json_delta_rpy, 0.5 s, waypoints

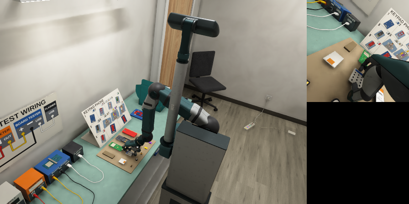R 16 463 11, -5 0 -100, 1 100 0, 26, tips 17 19 107, 17 75 108, 6 44 71. Base. Camera -876 -77 1150, 76 34 -55, 46 -88 9

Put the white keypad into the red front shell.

{"arm": {"position": {"x": -0.1, "y": -0.5, "z": 23.0}, "rotation": {"roll": 0.0, "pitch": -0.1, "yaw": -0.1}, "grip": 0.11, "thumb": {"thumb_x": -0.2, "thumb_y": 7.0, "thumb_z": -1.7}, "index": {"index_x": 0.2, "index_y": -8.2, "index_z": -2.5}, "middle": {"middle_x": 0.0, "middle_y": 0.1, "middle_z": -5.7}}, "base": {"forward": -0.1, "left": 0.0, "turn_left": 0.0}}
